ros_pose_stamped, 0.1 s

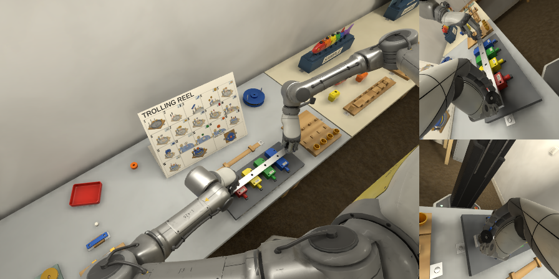R 436 -195 76, 0 -1 -100, -78 63 0, 24, tips 15 29 134, 26 70 135, 6 68 135, -11 46 61. L 434 138 76, 1 1 -100, -11 99 0, 24, tips 15 -28 134, 25 -69 135, 7 -68 135, -11 -46 61. Base. Camera 156 422 952, 47 -35 -81, -60 -80 -1
right_pose: {position: {x: 0.4357, y: -0.1949, z: 0.0761}, orientation: {x: 0.432, y: -0.902, z: 0.004, w: 0.003}}
right_gripper: {position: 0.0237}
right_thumb: {thumb_x: 0.0151, thumb_y: 0.0293, thumb_z: 0.1339}
right_index: {index_x: 0.0259, index_y: 0.0700, index_z: 0.1354}
right_middle: {middle_x: 0.0064, middle_y: 0.0683, middle_z: 0.1350}
right_ring: {ring_x: -0.0108, ring_y: 0.0459, ring_z: 0.0605}
left_pose: {position: {x: 0.4343, y: 0.1381, z: 0.0758}, orientation: {x: -0.054, y: 0.999, z: 0.003, w: 0.005}}
left_gripper: {position: 0.0239}
left_thumb: {thumb_x: 0.0149, thumb_y: -0.0282, thumb_z: 0.1338}
left_index: {index_x: 0.0254, index_y: -0.0686, index_z: 0.1354}
left_middle: {middle_x: 0.0071, middle_y: -0.0680, middle_z: 0.1346}
left_ring: {ring_x: -0.0108, ring_y: -0.0456, ring_z: 0.0606}
base: {forward: 0.0000, left: 0.0000, turn_left: 0.000}

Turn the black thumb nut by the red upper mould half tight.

right_pose: {position: {x: 0.4349, y: -0.1948, z: 0.0752}, orientation: {x: 0.248, y: -0.969, z: 0.000, w: 0.001}}
right_gripper: {position: 0.0086}
right_thumb: {thumb_x: 0.0162, thumb_y: 0.0499, thumb_z: 0.1277}
right_index: {index_x: 0.0239, index_y: 0.0591, index_z: 0.1315}
right_middle: {middle_x: 0.0064, middle_y: 0.0603, middle_z: 0.1320}
right_ring: {ring_x: -0.0108, ring_y: 0.0470, ring_z: 0.0604}
left_pose: {position: {x: 0.4339, y: 0.1393, z: 0.0751}, orientation: {x: 0.142, y: 0.990, z: 0.003, w: 0.001}}
left_gripper: {position: 0.0091}
left_thumb: {thumb_x: 0.0159, thumb_y: -0.0490, thumb_z: 0.1279}
left_index: {index_x: 0.0237, index_y: -0.0576, index_z: 0.1321}
left_middle: {middle_x: 0.0067, middle_y: -0.0587, middle_z: 0.1309}
left_ring: {ring_x: -0.0108, ring_y: -0.0472, ring_z: 0.0602}
base: {forward: -0.0001, left: -0.0001, turn_left: 0.000}
